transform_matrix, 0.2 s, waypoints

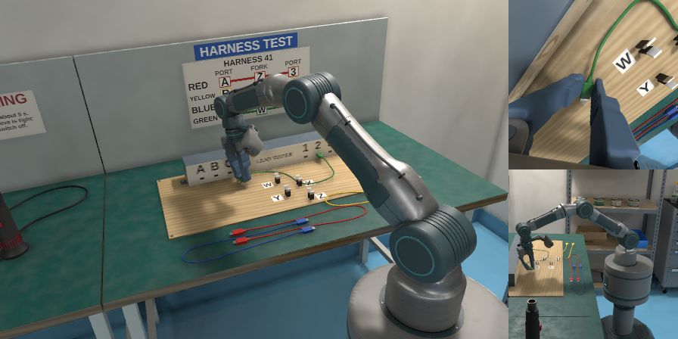R 663 186 39, -17 -8 -98, -89 -41 19, 17. Base. Camera -435 517 679, 84 -28 -47, -35 -94 -7
matrix: 0.420 -0.892 -0.168 0.663 -0.907 -0.412 -0.081 0.186 0.003 0.187 -0.982 0.039; gripper: 0.017
base: 0.000 0.000 0.000

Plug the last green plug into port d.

matrix: 0.420 -0.891 -0.174 0.663 -0.907 -0.412 -0.085 0.186 0.004 0.193 -0.981 0.047; gripper: 0.012
